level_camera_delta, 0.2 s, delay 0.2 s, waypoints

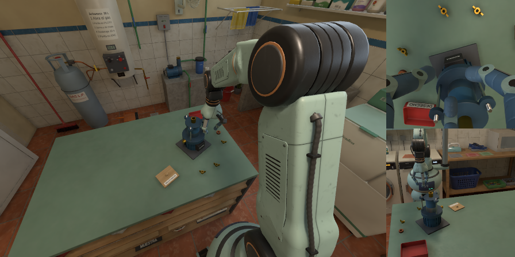R 81 500 501, 0 100 0, -100 0 4, 42, tips 0 -29 147, 25 14 146, -25 15 146. Base. Camera 1573, 0 71 70, 100 0 0

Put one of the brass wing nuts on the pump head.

R531540465499484499501t500499500i501501500m500500500 B500500500
